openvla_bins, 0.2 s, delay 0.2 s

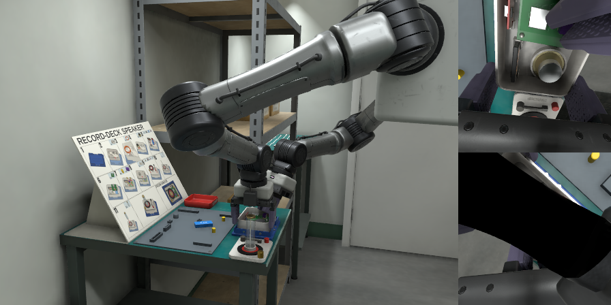R 106 158 1117, -41 91 -10, -55 -16 82, 9. L 65 178 1050, 2 96 27, 96 6 -28, 87. Base. Camera 410, 1 -98 -18

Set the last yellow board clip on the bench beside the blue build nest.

127 124 127 128 128 128 1 128 128 128 128 128 128 220 128 128 128
